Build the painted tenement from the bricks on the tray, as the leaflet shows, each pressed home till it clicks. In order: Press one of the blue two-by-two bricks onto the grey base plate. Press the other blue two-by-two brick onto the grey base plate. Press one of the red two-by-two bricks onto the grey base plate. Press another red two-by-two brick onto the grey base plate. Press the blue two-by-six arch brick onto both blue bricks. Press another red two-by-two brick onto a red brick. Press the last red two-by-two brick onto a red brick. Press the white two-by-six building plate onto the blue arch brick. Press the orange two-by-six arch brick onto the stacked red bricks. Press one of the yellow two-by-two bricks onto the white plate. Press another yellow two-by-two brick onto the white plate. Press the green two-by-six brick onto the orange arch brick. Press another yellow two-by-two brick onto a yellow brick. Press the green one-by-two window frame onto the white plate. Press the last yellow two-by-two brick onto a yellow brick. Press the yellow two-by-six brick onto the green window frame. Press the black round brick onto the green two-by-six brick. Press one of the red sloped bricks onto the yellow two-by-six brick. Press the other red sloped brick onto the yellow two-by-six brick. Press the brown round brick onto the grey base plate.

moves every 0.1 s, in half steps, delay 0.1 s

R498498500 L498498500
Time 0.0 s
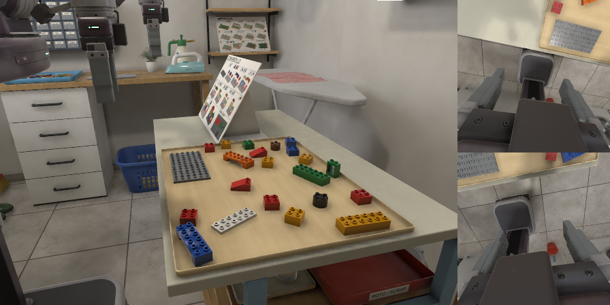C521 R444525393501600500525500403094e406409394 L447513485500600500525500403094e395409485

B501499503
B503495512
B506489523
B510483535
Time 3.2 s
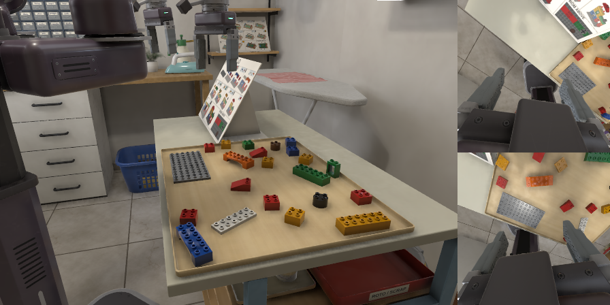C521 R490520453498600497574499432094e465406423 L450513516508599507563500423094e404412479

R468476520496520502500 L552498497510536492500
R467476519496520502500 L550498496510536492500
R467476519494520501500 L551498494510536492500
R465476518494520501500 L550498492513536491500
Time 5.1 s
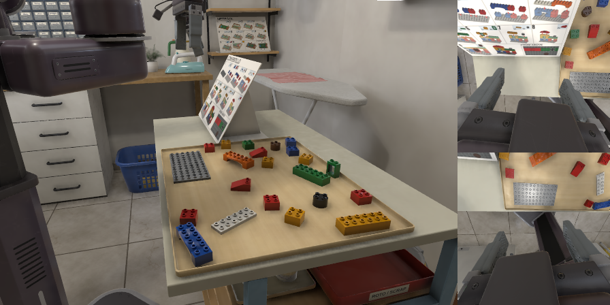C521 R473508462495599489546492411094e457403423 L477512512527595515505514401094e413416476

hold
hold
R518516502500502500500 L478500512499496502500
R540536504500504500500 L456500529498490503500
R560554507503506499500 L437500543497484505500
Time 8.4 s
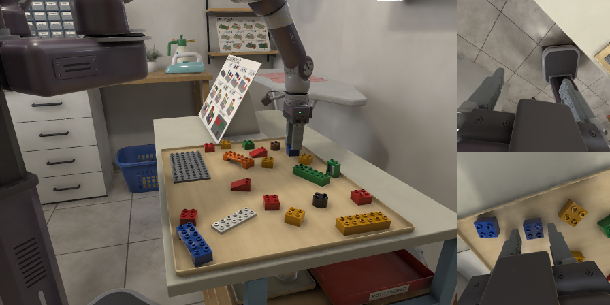C521 R549582470500600500511500401046e510474444 L398512534500600500567500426094e381407487

R498514499
hold
R498500499
hold
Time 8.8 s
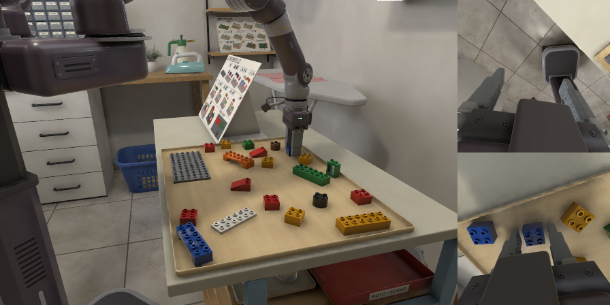C521 R548585470500600500511500401046e510476444 L398512534500600500567500426094e381407487

R498498499500500500473
hold
hold
hold
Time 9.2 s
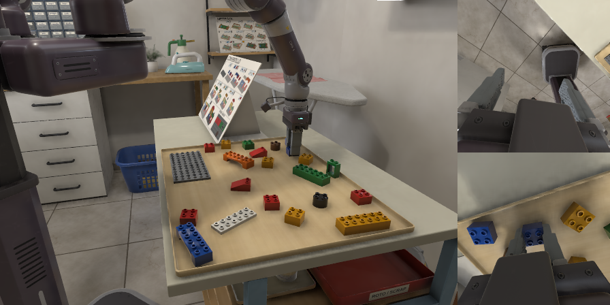C521 R548585470500600500511500401030e510476444 L398512534500600500567500426094e381407487

R498494499
R489476498
R475458498
R446458499500498500500
R417466500500496500500
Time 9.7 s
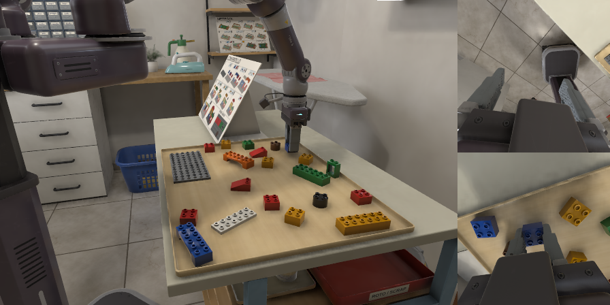C521 R545580470500600500511500401030e508467444 L398512534500600500567500426094e381407487

R400478501
R394486499499496502500
R394490499501496503500
R395492498501496503500
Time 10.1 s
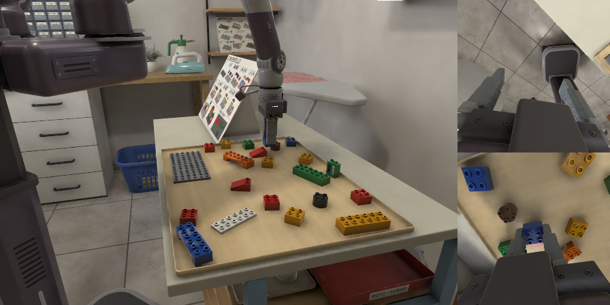C521 R527576470501600500513500401030e501458448 L398512534500600500567500426094e381407487

R395494498499496502500
R396494500499496502500
R396494500500496500500
R394494499502496501500
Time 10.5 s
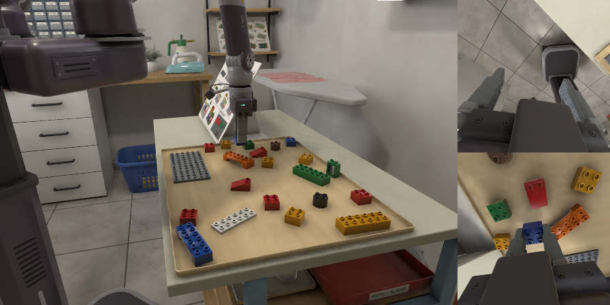C521 R503575471501600500516500401030e487451454 L398512534500600500567500426094e381407487

R394496499501494503500
R397498499
R404504499499496502500
R411512498500496500500e432510514 Le501500503
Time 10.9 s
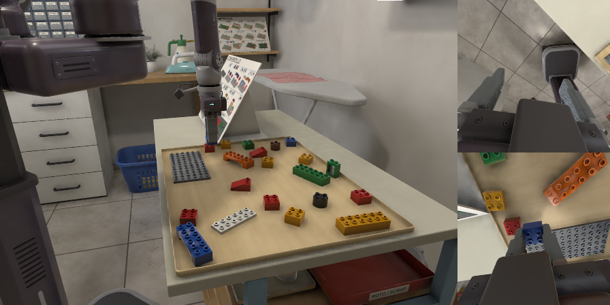C521 R484574471500600500519500402030e477448458 L398512534500600500567500426094e381407487

R436522500500496500500e447524502 Le502500504
R462526500e467530496 Le500500504
R484518499
R496506500
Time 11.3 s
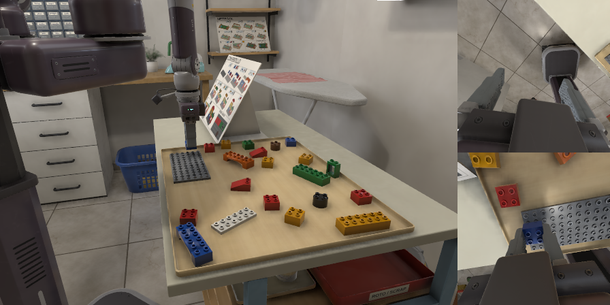C521 R469579471500600500522500402030e465453459 L398513534500600500567500426094e381407488

hold
hold
hold
hold
R501508498
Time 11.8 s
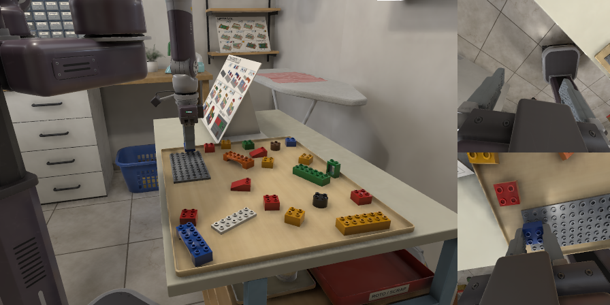C521 R469579471500600500522500402030e465453459 L398513534500600500567500426094e381407488

R504514500
R504514500e499518494 Le502500501
R500510500e497514493
R499504497e498508496
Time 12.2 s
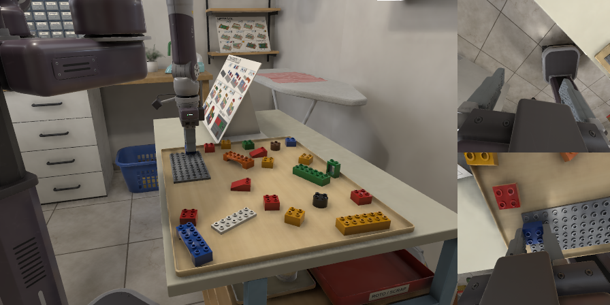C521 R470582471500600500522500402030e466456459 L398512534500600500567500426094e381407488

R500506496e500506500
R502506497e502506501
R503506499e501506503
R502506501e498506503
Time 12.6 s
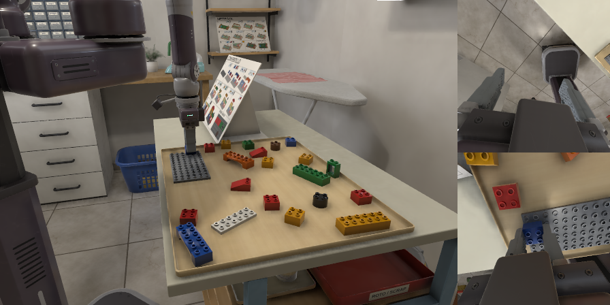C521 R470582471500600500522500402030e466456459 L398512534500600500567500426094e381407487

R499506502e495506504
R496506500e493506503
R495506497e494506501
R500506493e500506500
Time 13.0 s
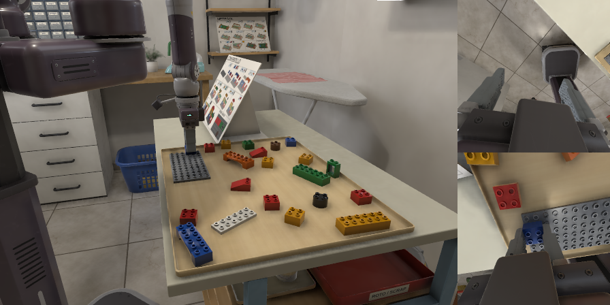C521 R469582472500600500522500402030e465456459 L398512534500600500567500426094e381407488

R503506492e503508502
R502512494e502514501 Le500496500
R500518496
R500522496
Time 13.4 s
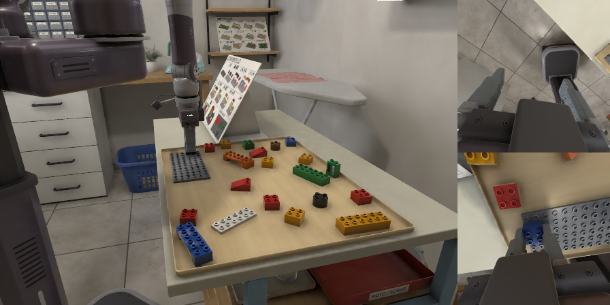C521 R469582471500600500522500402030e466456459 L398512534500600500567500426094e381407488

R500524496
R500518496
R500510496500498500510
R500510496500498500508
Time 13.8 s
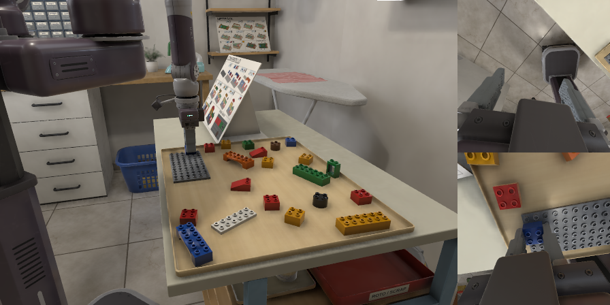C521 R470582471500600500522500402033e466457459 L398513534500600500567500426094e381407488

R501504498500500500500
hold
hold
hold
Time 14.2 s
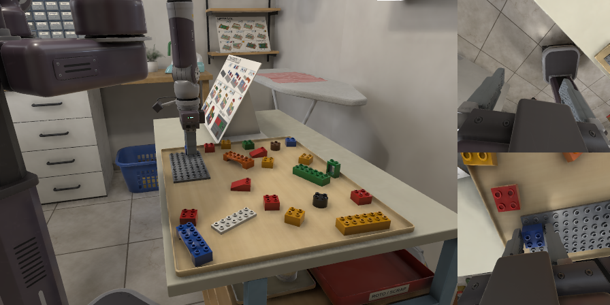C521 R470583471500600500522500402038e466457459 L398512534500600500567500426094e381407488

hold
hold
hold
hold
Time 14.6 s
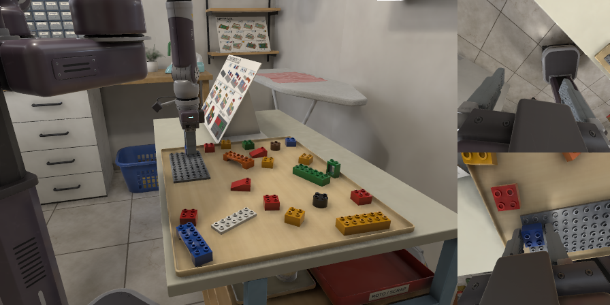C521 R470583471500600500522500402038e466457459 L398512534500600500567500426094e381407488

R498494499 L499498497
R500490500500502500503
R502492501
R501496498
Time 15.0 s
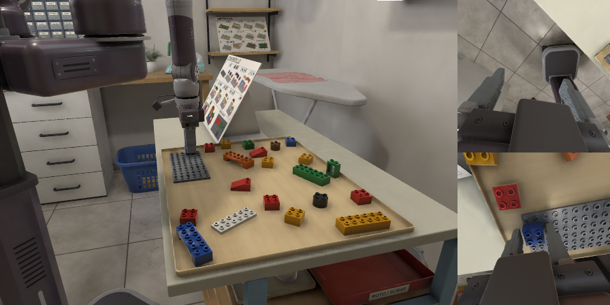C521 R470582472500600500521500402041e465456459 L398512534500600500567500426094e381407488

R499500497
hold
hold
R501500498500500500477
